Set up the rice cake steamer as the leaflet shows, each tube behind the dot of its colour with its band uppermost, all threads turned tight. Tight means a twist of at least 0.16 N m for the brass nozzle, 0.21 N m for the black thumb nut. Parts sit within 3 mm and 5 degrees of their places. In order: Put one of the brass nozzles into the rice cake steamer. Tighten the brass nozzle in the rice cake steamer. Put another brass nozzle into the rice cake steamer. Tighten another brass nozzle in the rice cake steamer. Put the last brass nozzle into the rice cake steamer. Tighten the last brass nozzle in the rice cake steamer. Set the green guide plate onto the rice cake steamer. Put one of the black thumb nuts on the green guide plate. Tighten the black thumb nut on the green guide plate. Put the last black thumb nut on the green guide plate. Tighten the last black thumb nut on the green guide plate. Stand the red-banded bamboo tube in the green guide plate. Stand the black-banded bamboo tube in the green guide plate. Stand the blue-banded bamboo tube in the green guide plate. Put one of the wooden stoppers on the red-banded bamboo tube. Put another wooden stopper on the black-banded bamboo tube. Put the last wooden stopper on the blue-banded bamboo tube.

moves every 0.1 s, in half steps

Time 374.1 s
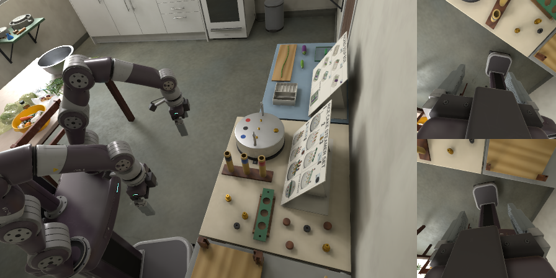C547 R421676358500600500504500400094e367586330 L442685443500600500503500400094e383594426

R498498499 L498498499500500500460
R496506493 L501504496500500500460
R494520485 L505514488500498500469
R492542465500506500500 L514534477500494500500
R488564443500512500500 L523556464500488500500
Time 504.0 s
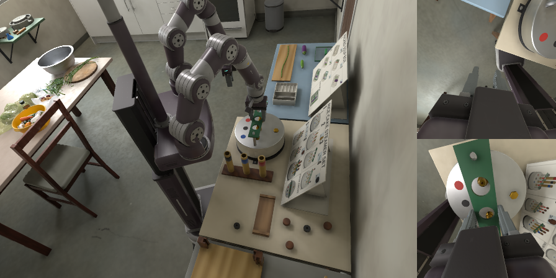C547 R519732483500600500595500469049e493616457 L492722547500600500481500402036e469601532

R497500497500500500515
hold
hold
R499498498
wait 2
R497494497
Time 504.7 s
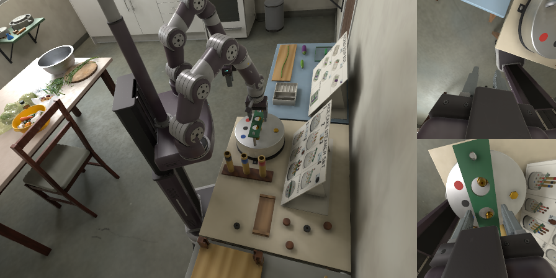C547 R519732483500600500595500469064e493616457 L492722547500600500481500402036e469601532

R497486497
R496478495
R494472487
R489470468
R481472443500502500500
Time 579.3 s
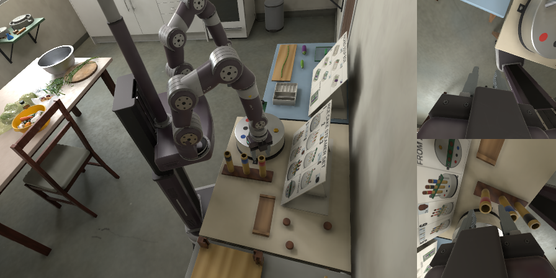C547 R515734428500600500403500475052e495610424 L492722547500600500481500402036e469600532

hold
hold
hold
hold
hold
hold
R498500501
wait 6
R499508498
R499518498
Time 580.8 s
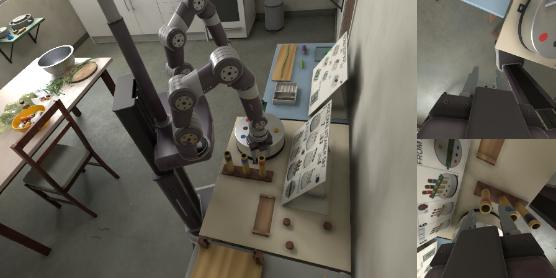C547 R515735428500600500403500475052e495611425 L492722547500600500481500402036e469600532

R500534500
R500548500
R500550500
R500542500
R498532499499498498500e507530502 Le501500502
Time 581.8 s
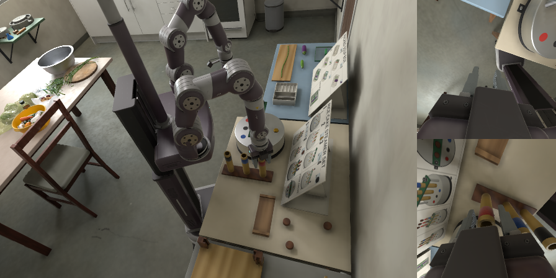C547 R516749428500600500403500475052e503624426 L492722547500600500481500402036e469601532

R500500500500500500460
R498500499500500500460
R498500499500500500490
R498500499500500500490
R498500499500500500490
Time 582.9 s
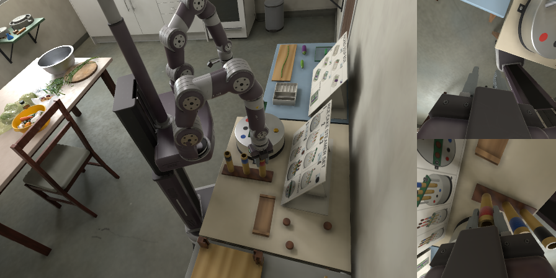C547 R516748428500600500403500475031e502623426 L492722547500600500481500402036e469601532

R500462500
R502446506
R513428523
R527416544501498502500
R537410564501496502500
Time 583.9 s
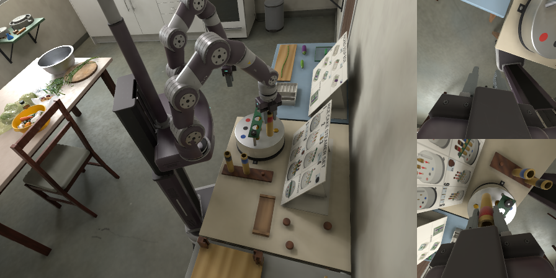C547 R530707460500600500405500469031e486602435 L492722547500600500481500402036e469601532

R508440612500492500500
R493450619502492499500
R478462617502492499500
R469474609502492501500
R471486586502494501500
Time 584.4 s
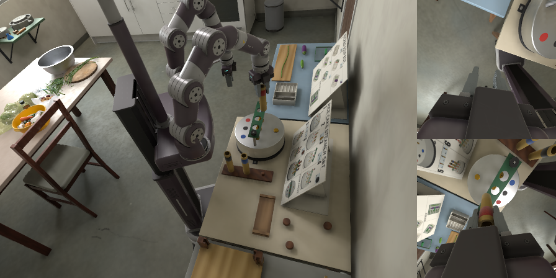C547 R526697490500600499407499462031e484604448 L492722548500600500481500402036e469601532

R478496561502494499500
R487510533
R493524510
R496528501
R498522499
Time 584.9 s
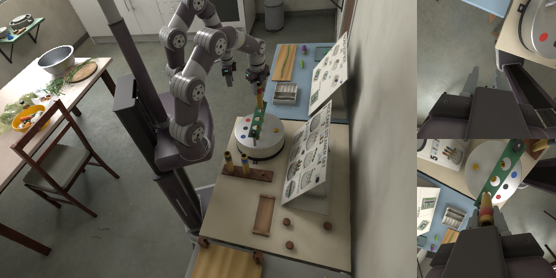C547 R524701496500600500408500460031e484607453 L492722547500600500481500402036e469601532

R498514499502500499500
R498510499
hold
hold
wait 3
R499496496
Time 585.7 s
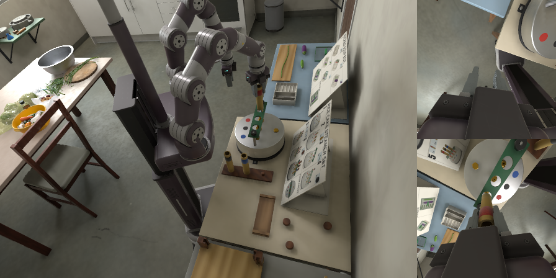C547 R524703496500600500408500460031e485608454 L492722547500600500481500402036e469601532

hold
hold
R497498497
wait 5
R497500497
R497502497
R498504499
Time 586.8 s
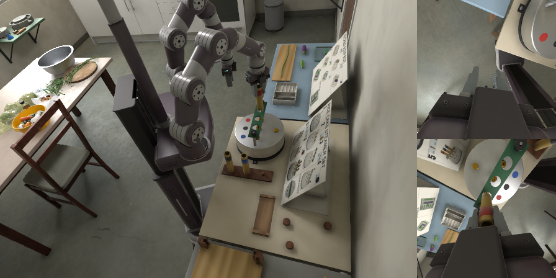C547 R524704496500600500408500460031e485608454 L492722547500600500481500402036e469601532

R498506499
R496508499
R495508497
R497508497
R499508496
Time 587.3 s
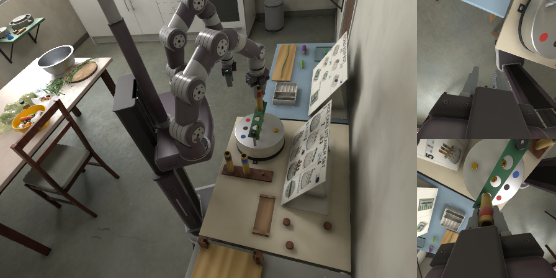C547 R523706496500600500408500460031e485609455 L492722548500600500481500402036e469601532

R499508496
R498506499
hold
R497500497
hold
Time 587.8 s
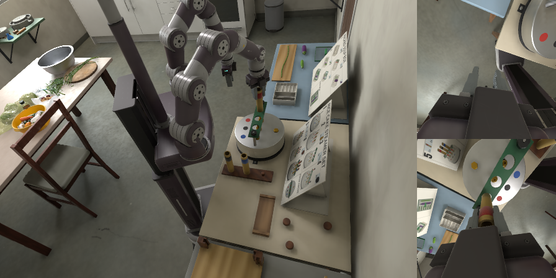C547 R523708496500600500408500460031e486610455 L492722548500600500481500402036e469601532

hold
hold
R498510499
R498524499
R498540499
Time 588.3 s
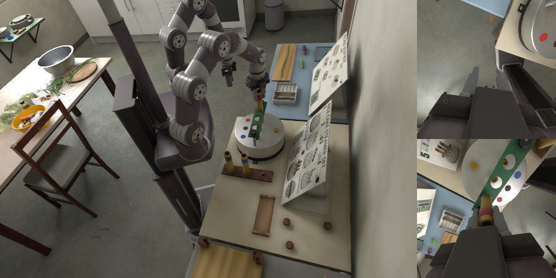C547 R523712496500600500408500461031e487611456 L492722547500600500481500402036e469601532

R499552496
R499546498
R497534497
R497524497
R497516497
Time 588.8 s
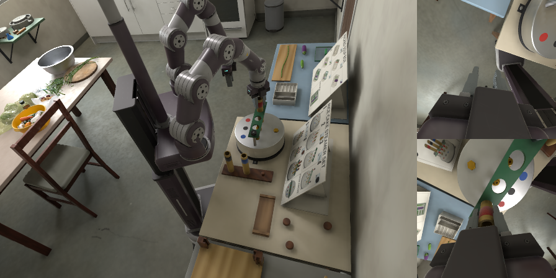C547 R523723496500600500408500461031e490617459 L492722547500600500481500402036e469601532

R498508499
hold
hold
R499498498500500500500
hold
hold
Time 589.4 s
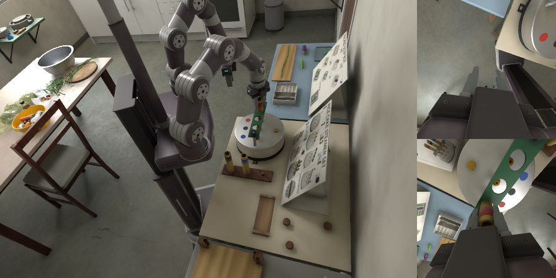C547 R524723496500600500408500461031e490618460 L492722548500600500481500402036e469601532

hold
R497498497500500500513
R497500497
R498500499502500499500
hold
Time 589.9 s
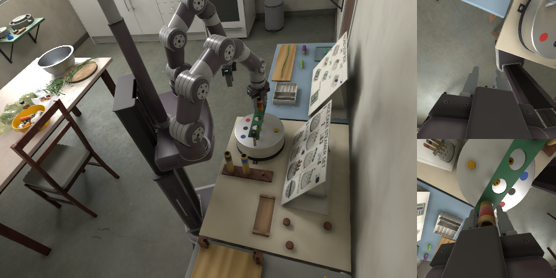C547 R523723497500600500408500461044e490618460 L492722548500600500481500402036e469601532

hold
hold
hold
R499494496
R499486496
R497468497
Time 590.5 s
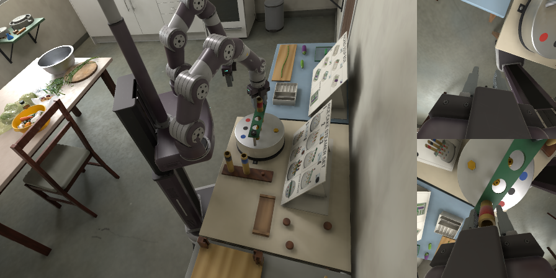C547 R523721496500600500408500461044e490617459 L492722548500600500481500402036e469601532

R498452499
R497442497
R498440492
R488450472
R474464447
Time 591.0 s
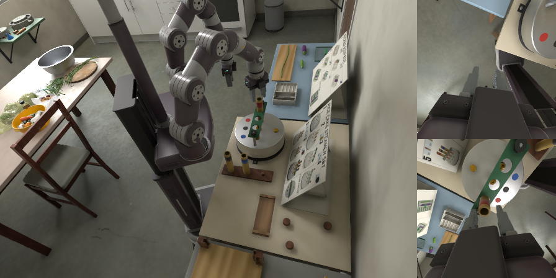C547 R522707493501600501408501460044e485608454 L492722548500600500481500402036e469601532

R461488424499496502500
R451516410499494502500
R449536417500492500500
R453548431500490500500
R465542450
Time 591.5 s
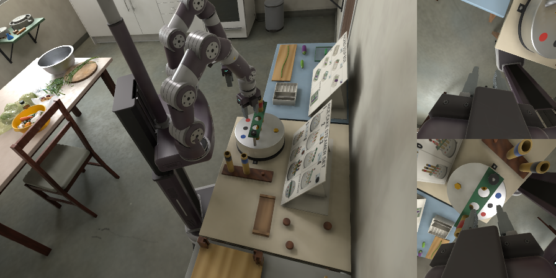C547 R510715473500600501411500454044e479603443 L492722547500600500481500402036e469601532

R478528467
R489512482
hold
hold
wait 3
R498500501
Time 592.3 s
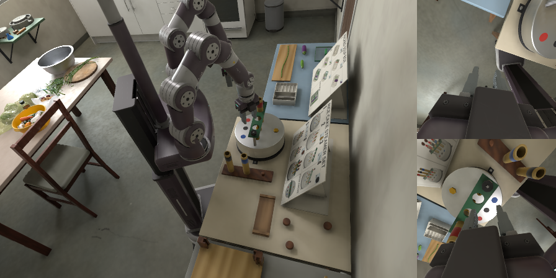C547 R508717470500600501411500454044e479603443 L492722547500600500481500402036e469601532

hold
hold
hold
B497500500
B486500499
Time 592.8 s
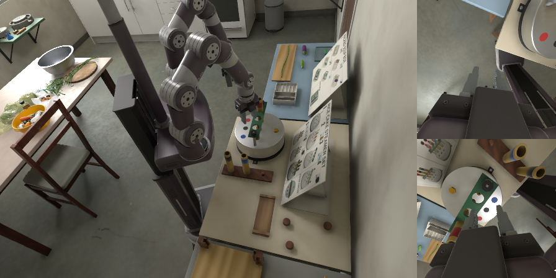C547 R508718470500600501411500454044e479603443 L491722547500600500481500402036e468601532

B472500498
B464500498
B467500498
B479500499
hold
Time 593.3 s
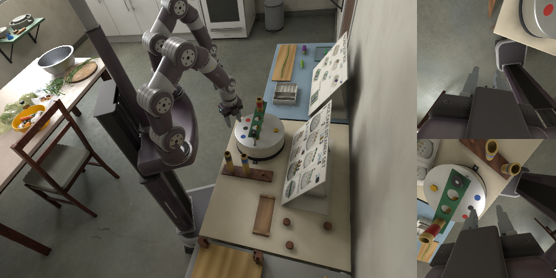C547 R490717467501600501411501455044e464603440 L474721545501600500481500402036e454601530

hold
hold
hold
hold
hold
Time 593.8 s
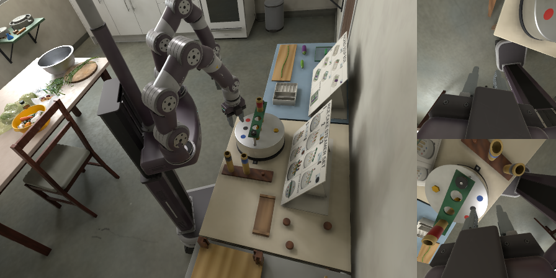C547 R493717467500600501411500455044e464603440 L477722545500600500481500402036e454601530

hold
hold
hold
R499500496500500500508
R490502486
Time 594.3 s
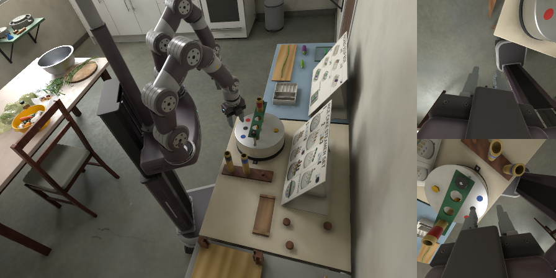C547 R493718467500600501411500455052e464603440 L477722545500600500481500402036e454601530

R482506474
R471514452500498500500
R461522430500494500500
R452528414500492500500
R446532409498492501500
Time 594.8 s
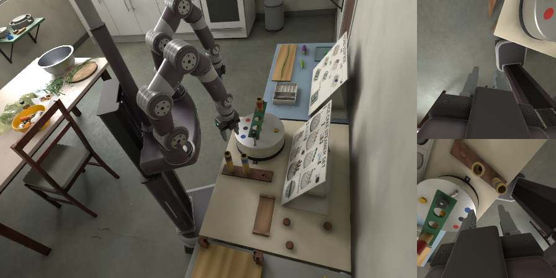C547 R484724451500600501413500451052e462602435 L477722545500600500481500402036e454601530

R455532426498492501500
R468532447500494500500
R483532470
R492530488
R497524497
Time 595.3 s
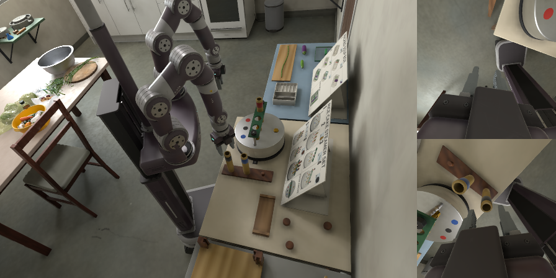C547 R478732441500600501414500448052e465607433 L477722545500600500481500402036e454601530

R499514498
R499506498
hold
hold
hold
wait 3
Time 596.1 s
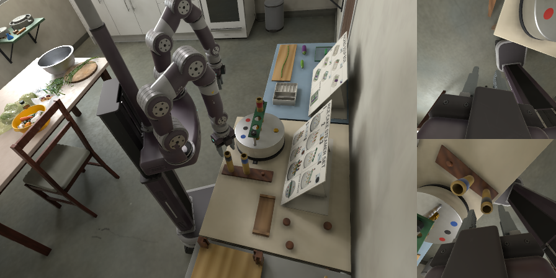C547 R478734441500600501414500448052e467609433 L477722545500600500481500402036e454601530

R498508499
R498518501e509518508
R498534501
R496548501
R496550501499498498500e502550508 Le501500502
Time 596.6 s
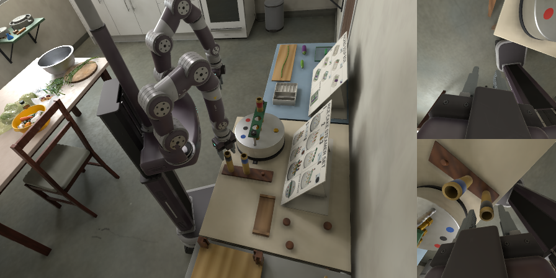C547 R478743441500600500415500448052e469616435 L477722545500600500481500402036e454601529

R496542501
R498530501
R500518500
R499508498
Re477506486
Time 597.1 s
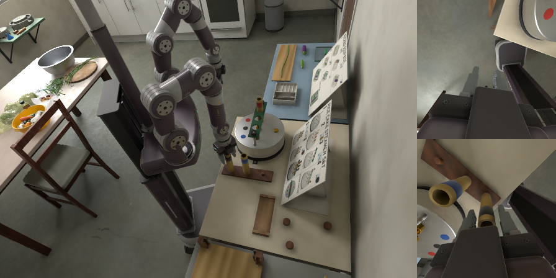C547 R478749442500600500415500447052e471623438 L477722545500600500481500402036e454601529

Re478504488
R498500499500500500460
R500500500500500500460
R500500500500500500460e485504492
R499500498500500500490
